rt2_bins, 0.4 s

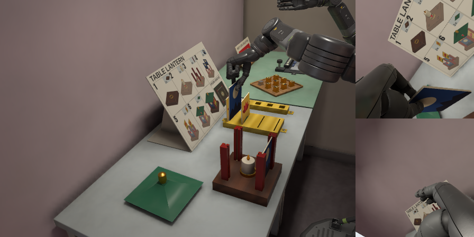R 443 -252 492, 16 99 3, 99 -17 3, 96, tips 15 -12 123, 21 106 124, 4 106 125, -13 107 122, -28 104 102. L 527 242 288, 5 43 -90, -100 0 -5, 0, tips 15 -37 125, 17 -50 125, 6 -45 63, -10 -43 56, -22 -42 51. Base. Camera 199 1169 725, 46 -74 -49, -87 -48 -9

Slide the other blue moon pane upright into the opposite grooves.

0 128 128 128 128 128 128 0 128 128 128 128 128 128 128 128 128 128 128 128 128 128 128 109 196 145 129 123 130 255 129 127 128 128 127 128 128 128 128 128 128 128 128 128 128 128 128 128
